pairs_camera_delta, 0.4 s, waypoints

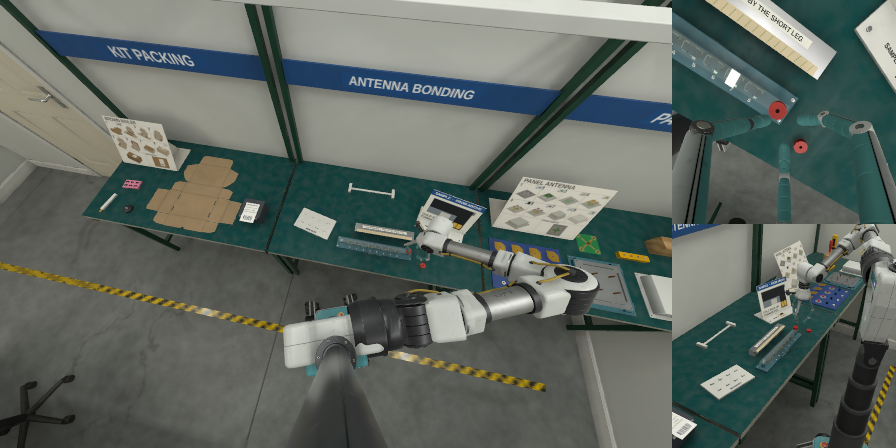R 390 137 1110, 0 41 91, 99 11 -5, 40, tips 0 -26 200, 23 13 199, -22 14 200. Base. Camera 1158, -1 -42 -91

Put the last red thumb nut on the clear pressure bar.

position x=+40 y=+34 z=-11 rotation rx=-0.2 ry=-13.2 rz=-29.3 grip=-1 thumb thumb_x=+0 thumb_y=+1 thumb_z=-1 index index_x=+0 index_y=+0 index_z=+0 middle middle_x=+0 middle_y=+0 middle_z=+0 | base forward=+0 left=+0 turn_left=+0.0
